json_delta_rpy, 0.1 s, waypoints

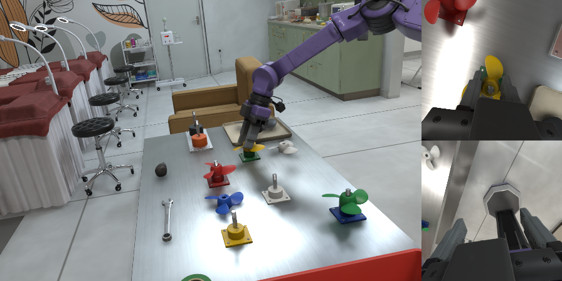R 418 78 1188, 0 0 -100, 0 -100 0, 94. L 644 412 915, 18 38 -91, 90 -44 0, 34. Camera -35 1147 1337, 70 -61 -37, -69 -72 -12

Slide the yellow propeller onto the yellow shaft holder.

{"right": {"position": {"x": -0.6, "y": -0.4, "z": 0.4}}, "left": {"position": {"x": 0.3, "y": -0.2, "z": 22.6}, "rotation": {"roll": 0.1, "pitch": 0.2, "yaw": -0.5}, "grip": 0.30}}
